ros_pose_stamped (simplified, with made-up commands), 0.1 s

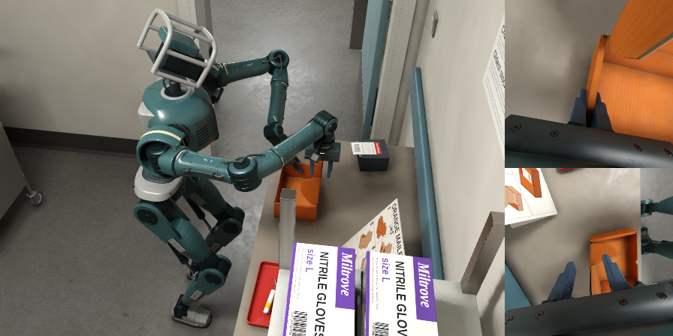R 545 -109 262, -1 0 -100, -100 -4 1, 44. L 452 135 44, 53 0 -85, 1 -100 1, 9. Base. Camera 606 -1357 1410, -17 72 -67, 98 20 -3
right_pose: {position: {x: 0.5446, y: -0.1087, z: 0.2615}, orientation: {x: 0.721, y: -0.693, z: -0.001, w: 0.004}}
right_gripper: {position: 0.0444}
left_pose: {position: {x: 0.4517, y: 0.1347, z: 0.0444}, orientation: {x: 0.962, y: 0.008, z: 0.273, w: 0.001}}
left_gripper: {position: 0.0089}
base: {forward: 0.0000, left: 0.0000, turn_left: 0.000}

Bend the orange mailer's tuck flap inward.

right_pose: {position: {x: 0.5444, y: -0.1002, z: 0.2616}, orientation: {x: 0.721, y: -0.693, z: -0.001, w: 0.004}}
left_pose: {position: {x: 0.4517, y: 0.1345, z: 0.0444}, orientation: {x: 0.962, y: 0.009, z: 0.274, w: 0.001}}
left_gripper: {position: 0.0002}
